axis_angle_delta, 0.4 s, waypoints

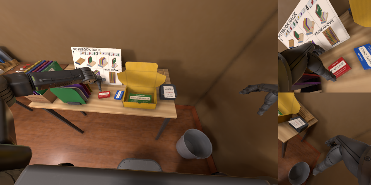R 364 -437 296, 0 0 -100, 100 0 0, 81, tips 13 -10 103, 18 89 104, 3 90 105, -11 90 102, -24 88 86. L 597 307 114, 0 0 -100, -98 -21 0, 81, tips 13 9 104, 18 -87 104, 3 -88 105, -10 -87 102, -23 -85 87. Base. Head 3 50. Camera 130 3 606, 64 3 -76, 5 -100 0

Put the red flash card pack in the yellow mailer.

right position: 0.0 0.0 0.0
left position: 0.0 0.0 -1.7; gripper: 8.0; thumb: 0.0 -0.1 0.1; index: 0.0 0.1 0.1; middle: 0.0 0.2 0.0; ring: 0.0 0.0 0.0; little: 0.0 0.0 0.1
base: 0.0 0.0 0.0
